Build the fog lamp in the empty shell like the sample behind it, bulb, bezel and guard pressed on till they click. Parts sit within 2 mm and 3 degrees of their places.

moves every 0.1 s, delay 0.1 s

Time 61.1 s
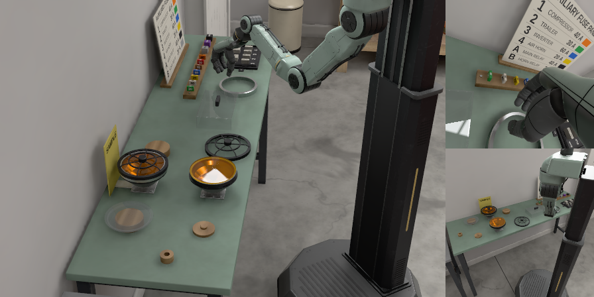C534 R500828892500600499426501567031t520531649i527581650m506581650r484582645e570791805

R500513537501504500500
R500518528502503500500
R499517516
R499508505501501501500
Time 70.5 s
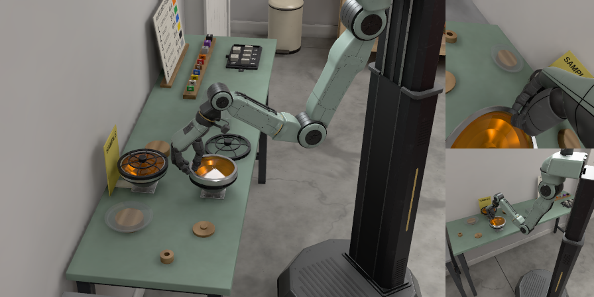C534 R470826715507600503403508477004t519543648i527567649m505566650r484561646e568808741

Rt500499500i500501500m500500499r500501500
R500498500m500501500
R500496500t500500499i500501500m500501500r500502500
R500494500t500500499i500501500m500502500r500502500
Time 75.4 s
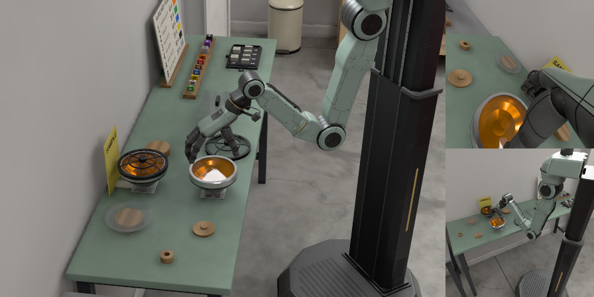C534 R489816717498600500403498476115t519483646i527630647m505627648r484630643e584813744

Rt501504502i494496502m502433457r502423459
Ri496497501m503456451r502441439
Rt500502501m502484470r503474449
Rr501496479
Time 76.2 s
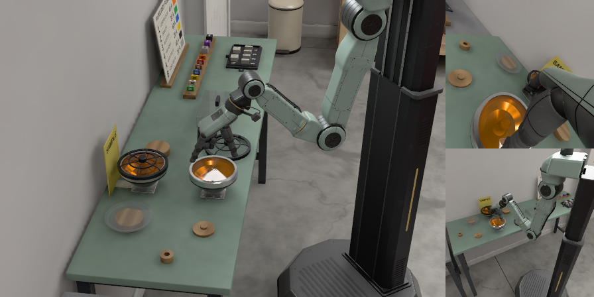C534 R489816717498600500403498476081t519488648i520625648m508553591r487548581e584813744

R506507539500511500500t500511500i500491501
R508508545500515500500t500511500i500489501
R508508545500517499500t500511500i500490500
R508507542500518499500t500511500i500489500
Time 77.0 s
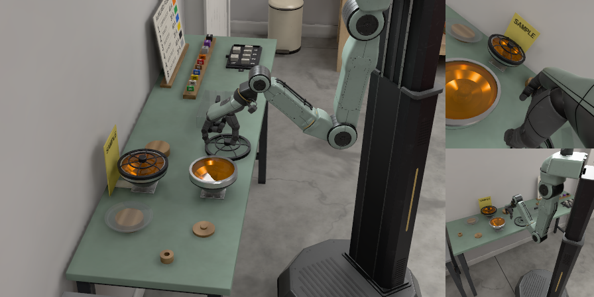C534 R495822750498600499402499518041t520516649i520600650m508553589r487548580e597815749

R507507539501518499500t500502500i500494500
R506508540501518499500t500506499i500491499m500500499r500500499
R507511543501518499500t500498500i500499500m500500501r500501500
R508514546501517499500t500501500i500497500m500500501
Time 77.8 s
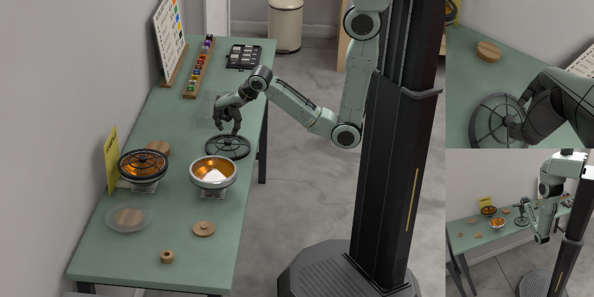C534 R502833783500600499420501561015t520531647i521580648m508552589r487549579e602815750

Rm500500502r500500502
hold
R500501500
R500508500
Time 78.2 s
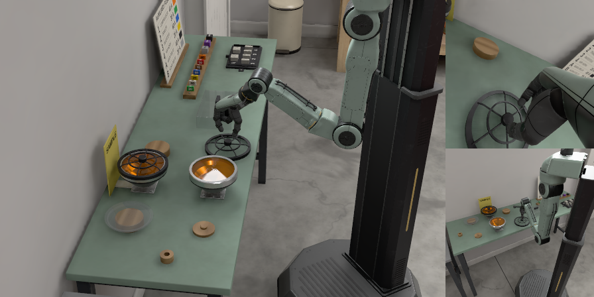C534 R502834784500600500421500562024t519526648i519586650m508552590r487548580e603815750

R500517500
R500520500
R500518500
R501513500
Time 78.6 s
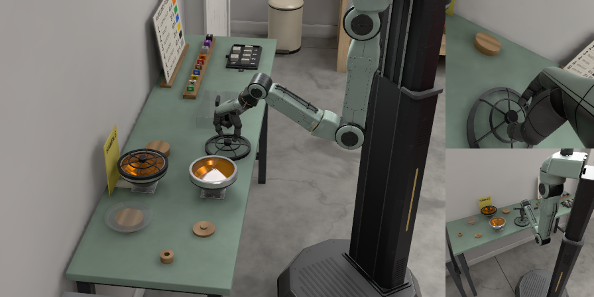C534 R502840784500600500421500562024t519526648i519586650m508552590r487549580e605815749

R501509500
R500505500
hold
hold
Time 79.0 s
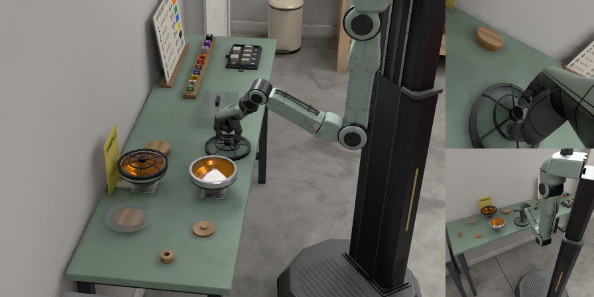C534 R502845784500600500421500562024t519526648i519586650m508552590r487549580e607815749

Rt500501500
Rt500504500i500497500
Rt500505500i500496500
hold
Rt500503500i501496500
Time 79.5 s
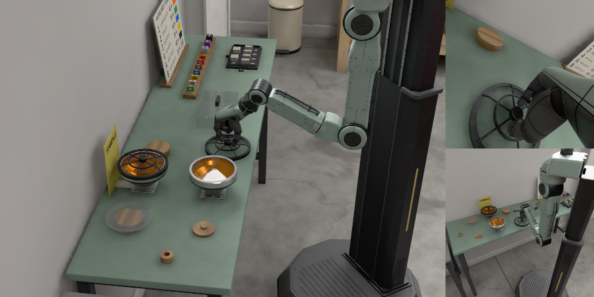C534 R502845784500600500421500562019t520530648i520584650m508552590r487549580e607815749

Rt500503500i501496500
Rt500503500
Rt500503500i500496500
Rt500503500i500496500
Rt500504500
Rt500501500i500499500
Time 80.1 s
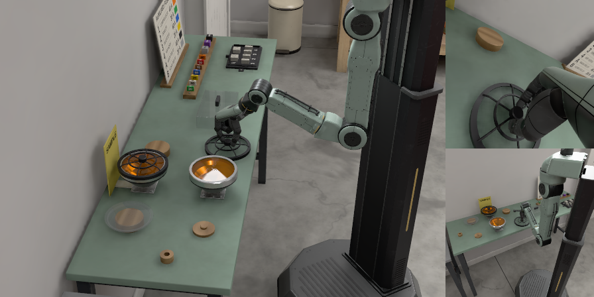C534 R502845784500600500421500562012t520534649i521578650m508552590r487549580e607815749

Rt501507498i501493498m500500498r500500498
Rt501513496i502487496m500499496r500500496
Rt501515496i502485496
Rt501515496i502485496m500500496r500500496
R500497500m500500496r500500497
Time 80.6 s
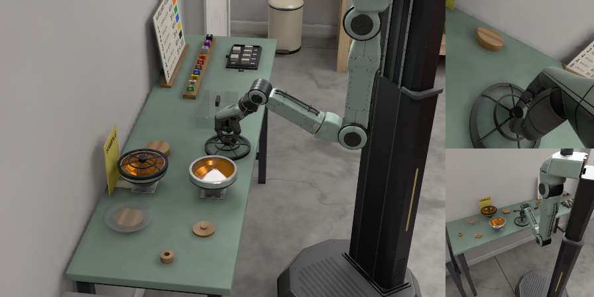C534 R502845784500600500421500562009t520536648i521577650m508552586r487549577e607815749

R500492500m500500496r500500497
R500482499m500500496r500501497
R499472497500498500500
R498463491500495500500m500500496r500501497
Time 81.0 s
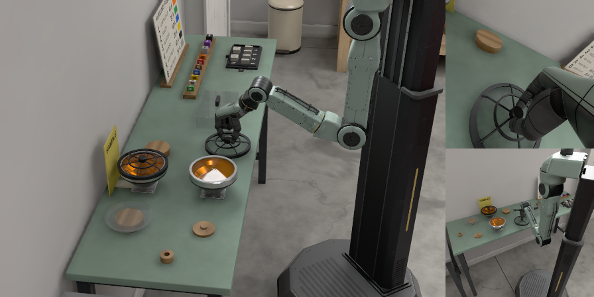C534 R502841784500600500421500562009t519535648i521576650m508552582r487549573e606815749

R497456484500493500500
R495457473500492500500m500501497r500501497
R493464462500490499500
R491474454500489499500
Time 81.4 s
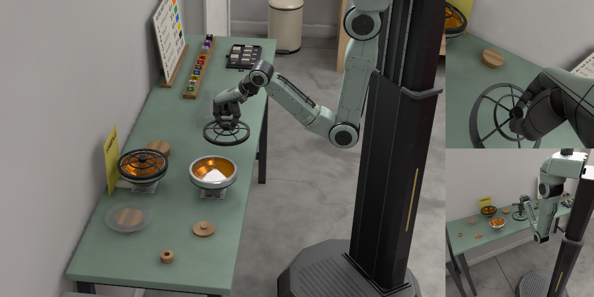C534 R500823777499600501416499554010t519535648i521576650m508552578r487550570e598815751

R490482450499489500500m500501499r500501499
R490489448499489500500
R490493447499489500500
R490495446499489500500
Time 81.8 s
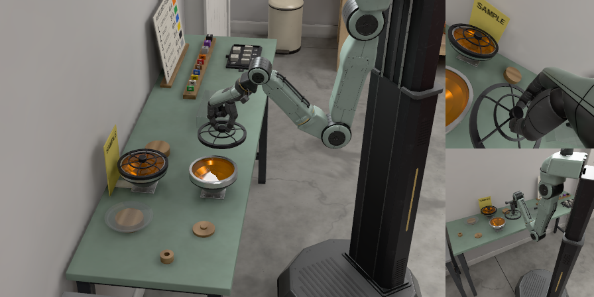C534 R496814756499600501408499540010t519535648i521576650m508554576r486551568e591814749

R490497446499489500500
R490499446499490500500
R490500447499492500500
R492505456499494500500
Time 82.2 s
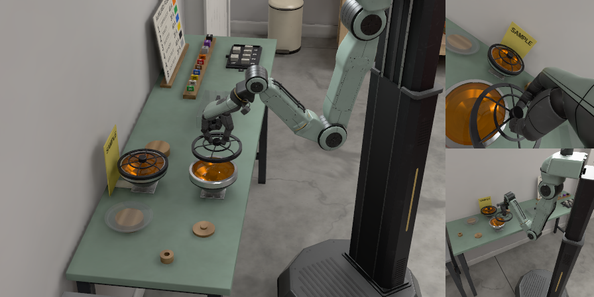C534 R491813733499600501403499525010t519535648i521576650m508554576r486552568e585813744

R495512469499496500500
R497510484
hold
hold
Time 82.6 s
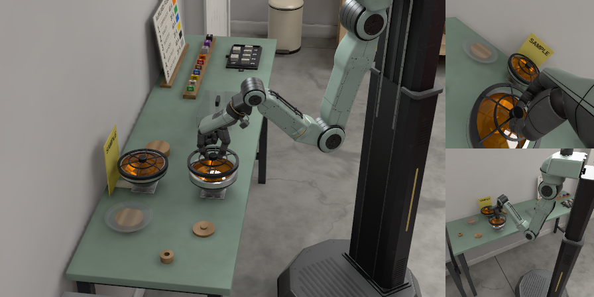C534 R489816719499600501402499519010t519535648i521576650m508554576r486552568e583812741

hold
hold
R500504500
R500508501499499500500
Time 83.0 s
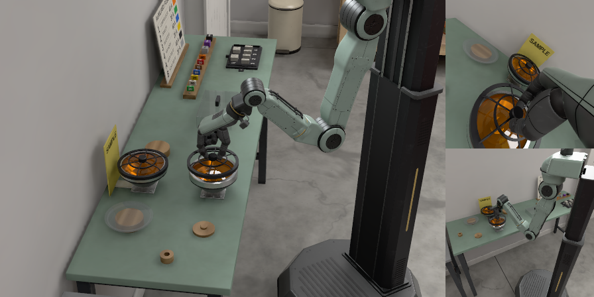C534 R489816719499600500402499519010t519535648i521576650m508554576r486552568e583812741

R500509501
R500508500
R500506500
R500506500
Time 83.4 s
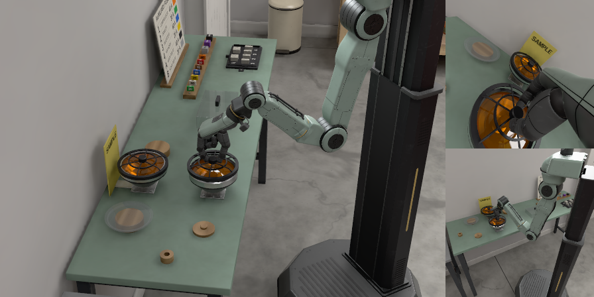C534 R488820719499600499402499518010t519535648i521576650m508554576r486552568e585813742

R500506500
R500505500
R500503500
R500502500
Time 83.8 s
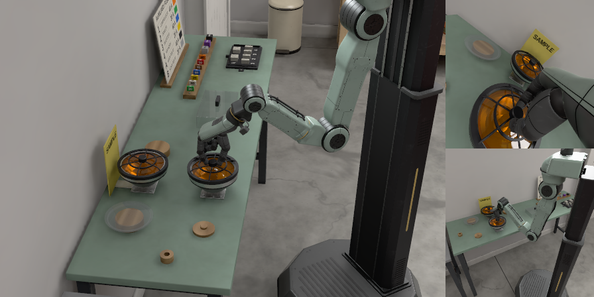C534 R488822719499600499402499518010t519535648i521576650m508554576r486552568e587813743

Rt503515496
R500501500
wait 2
Rt501508498i501493498
Rt499500500i500499500
Rt500499500i500501500
hold
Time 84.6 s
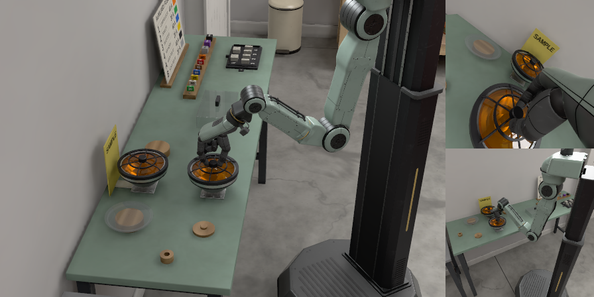C534 R489823719499600499402499518013t519533648i521578650m508554576r486552568e587813743

Rt500499500i500501500
Ri500501500
Rt500495500i499505500m500500501r500500501
Rt501493500i499507500m500499506r500498505
Rt500495500m500500507r500499506
Rm500500507r500499506
Rm500499507r500499506
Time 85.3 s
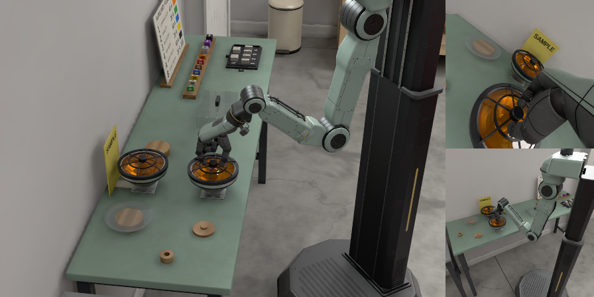C534 R489823719499600499402499518022t520527648i520585650m508553581r487550572e587813743

Rr500498505
R501493500m500499504r500499504
R502482500m500500502
R509480498
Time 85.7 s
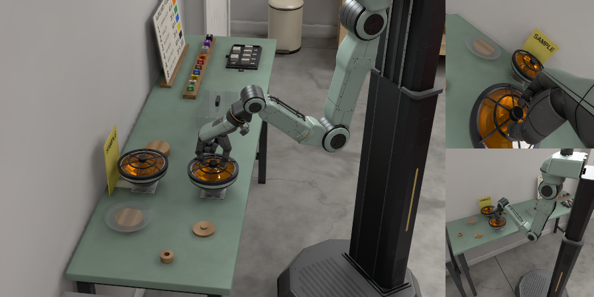C534 R489822719499600499402499518023t519527648i520586650m508552588r487548579e587813743

R519487496501500499500
R520494496m499501501
R511498498
hold
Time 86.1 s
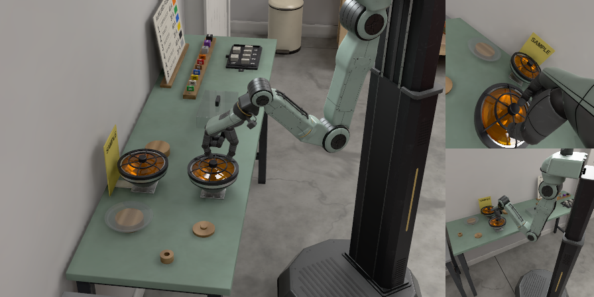C534 R495816718499600500402499518023t519527648i520586650m508552589r487549579e587813742

hold
hold
hold
R501504500
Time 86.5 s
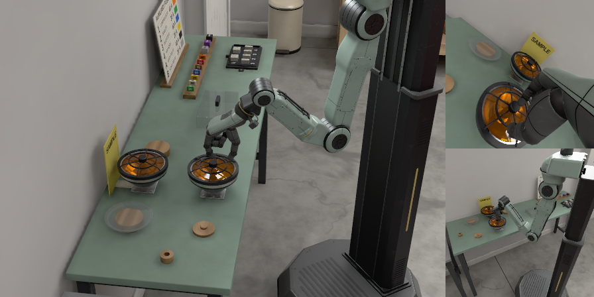C534 R496816718500600500402500518023t519527648i520586650m508552589r487549579e588813742

R501509500
R500511500
R500511500
R501514500
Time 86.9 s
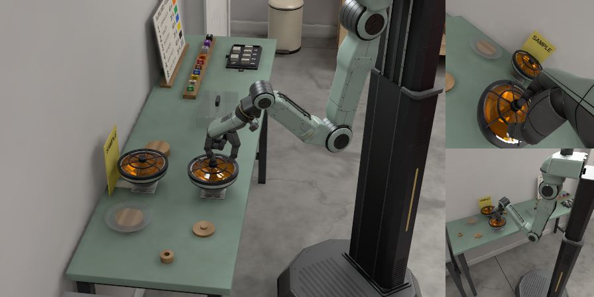C534 R496818718499600500402499518023t519527648i520585650m508552589r487549579e589814743

R501518499
R501521499
R501523499
R501523499i499503502
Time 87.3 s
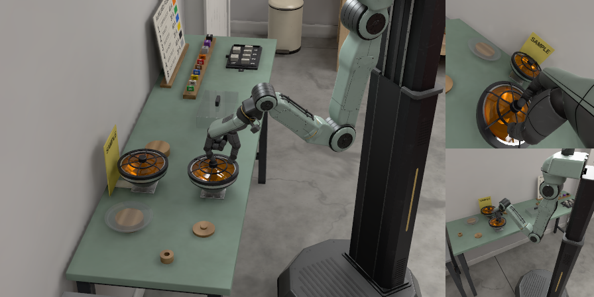C534 R495819718495600500402496518022t519527648i520583649m508553589r487549579e592814744

R502522499
R502516499i499505503
R501509499
R500501499i499505502
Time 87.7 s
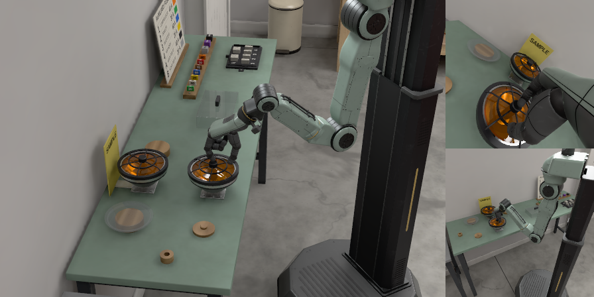C534 R495819718494600500402494518022t519527648i520584649m508553589r487549579e593814744

R500493500
R499486500i499504501
R500482500i500499499
R501484500i500497499
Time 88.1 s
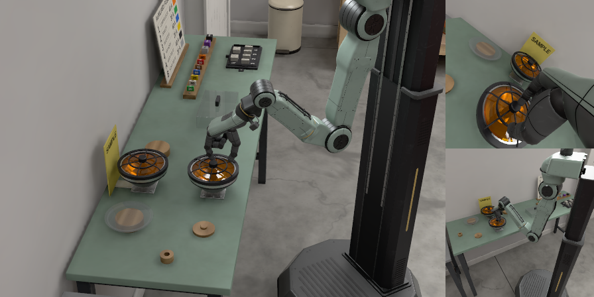C534 R496816717499600500402499518024t519527648i519588651m508553590r487549579e588814742

R500489500
R499494500
hold
hold
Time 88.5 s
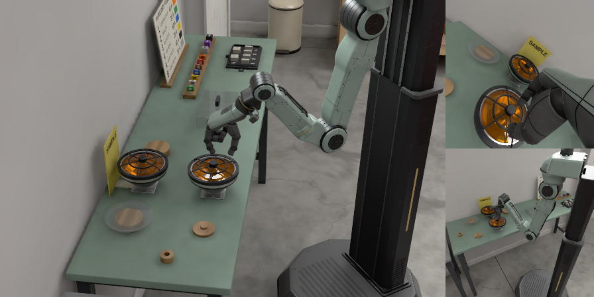C534 R496811717500600500402500518023t519527648i520586650m508553590r487549579e584813741

R501500500
R501498500t500498500i500501499
R504489501499500502500t500495500i500505499
R507478502499500504500t500492500i500508500
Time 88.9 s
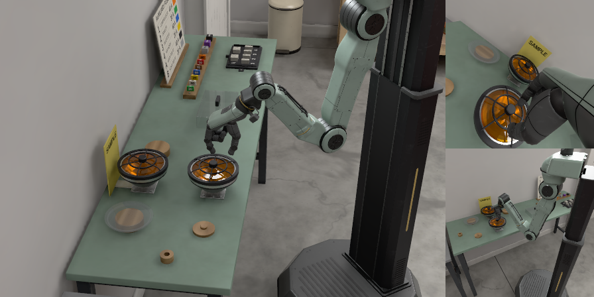C534 R496810718500600500402500518023t519527648i520586650m507553590r487549579e584812740

R511468504498500506500t500490500i499511500
R513463504497500508500t500489500i499511500
R511467504498500506500t500488500i500511500
R508476503499500504500
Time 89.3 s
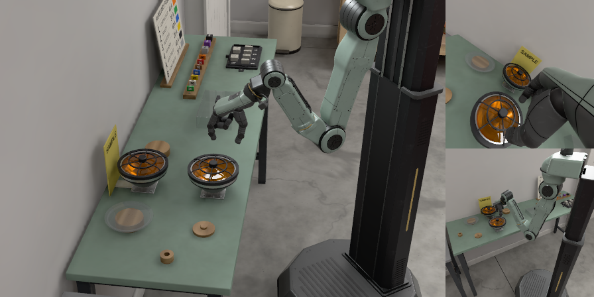C534 R501796719489599496402490518042t519514649i519599650m507553590r487549579e582812739

R503487501
hold
R500500500
hold
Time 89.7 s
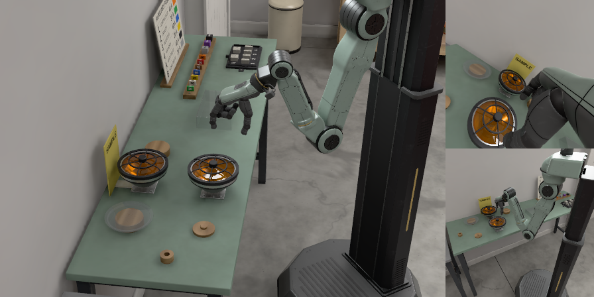C534 R502791719487599496402488518051t519508649i520604650m507553590r487549579e580811738

hold
hold
hold
hold
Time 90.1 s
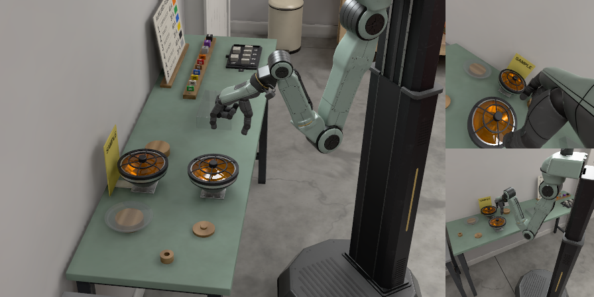C534 R502791719487599496402488518051t519508649i520604650m507553590r487549579e580811738

hold
hold
hold
hold
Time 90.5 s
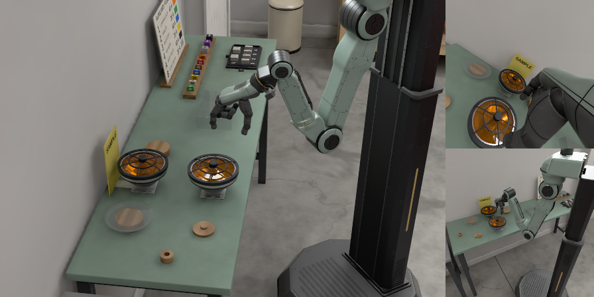C534 R502791719487599496402488518051t519508649i520604650m507553590r487549579e580811738

done
